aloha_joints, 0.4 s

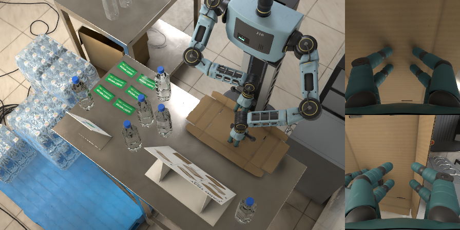R joints 63 -2 -96 100 51 -93 -76, 313 101 85, 19 -1 -98, -98 4 -19, 31, tips 19 -24 131, 19 23 130, -19 21 130, -19 -24 131. L joints 67 40 -98 97 -111 71 58, 434 156 19, -1 1 -100, 100 -6 -1, 34, tips 19 25 131, 19 -25 132, -19 -26 132, -19 23 131. Torso joints 816. Base. Camera 1236 439 1840, -35 -31 -88, -59 81 -5
[1.171, 0.702, -1.710, 1.698, -1.941, 1.236, 1.020, 0.30, 0.019, 0.025, 0.131, 0.019, -0.025, 0.132, -0.019, -0.026, 0.132, -0.019, 0.023, 0.131, 1.091, -0.029, -1.675, 1.737, 0.896, -1.619, -1.318, 0.28, 0.019, -0.024, 0.131, 0.019, 0.023, 0.130, -0.019, 0.021, 0.130, -0.019, -0.024, 0.131, 0.816, 0.000, 0.000, 0.000]

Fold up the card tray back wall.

[1.255, 0.643, -1.637, 1.554, -1.782, 1.360, 0.877, 0.33, 0.019, 0.026, 0.131, 0.019, -0.027, 0.131, -0.019, -0.027, 0.131, -0.019, 0.026, 0.131, 1.069, 0.078, -1.606, 1.567, 1.032, -1.498, -1.591, 0.00, 0.019, -0.006, 0.126, 0.019, 0.000, 0.123, -0.019, 0.000, 0.123, -0.019, 0.001, 0.123, 0.816, 0.000, 0.000, 0.000]
